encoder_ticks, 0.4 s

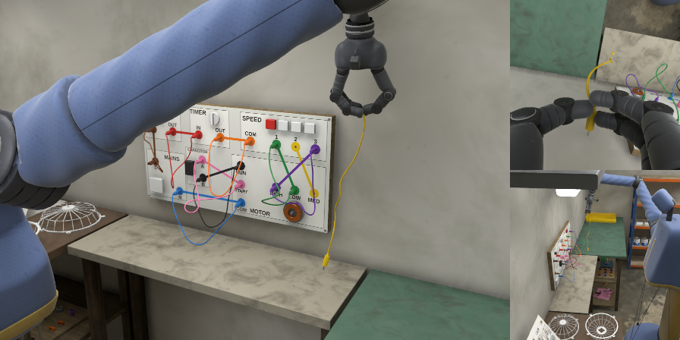R joints 153 57 -138 98 -84 24 23, 725 -562 1302, 21 0 -98, -13 99 -3, 0, tips 0 -13 159, 15 2 160, -15 10 161. Torso joints 705. Base. Camera -398 -933 1526, 83 48 -29, 50 -87 -1
3792,2701,474,3166,1093,2320,2313,0,0,-13,159,15,2,160,-15,10,161,705,0,0,2048

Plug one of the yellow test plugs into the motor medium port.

3791,2701,474,3163,1093,2317,2311,0,0,-9,157,15,0,159,-15,6,159,705,0,0,2048
